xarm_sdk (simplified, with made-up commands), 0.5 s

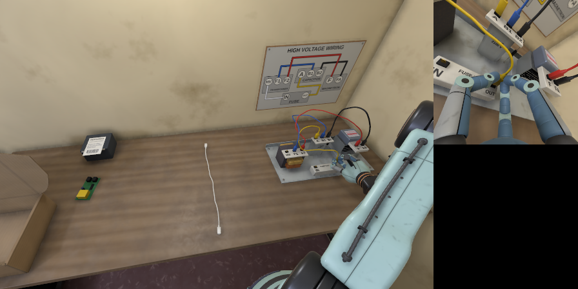R 217 -598 73, 77 -50 -39, -47 -87 16, 4, tips 0 -20 145, 3 2 146, -6 1 147. Base. Head -33 45. Camera 39 166 742, 59 -39 -71, -55 -83 0
arm.set_servo_cartesian([217.3, -597.8, 72.8, 158.1, -64.9, -8.7])
arm.set_gripper_position(26)
arm.move_thumb(0.0, -20.3, 144.7)
arm.move_index(3.0, 2.3, 145.5)
arm.move_middle(-6.3, 1.4, 146.8)
base.move(0.0, 0.0, 0.0)
head.move(-33.5, 45.2)

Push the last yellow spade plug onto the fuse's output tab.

arm.set_servo_cartesian([213.9, -595.8, 68.3, 158.2, -64.8, -8.8])
arm.set_gripper_position(309)
arm.move_thumb(0.0, 15.8, 119.7)
arm.move_index(-37.0, -21.6, 93.5)
arm.move_middle(37.8, -21.5, 91.7)
head.move(-33.4, 45.2)
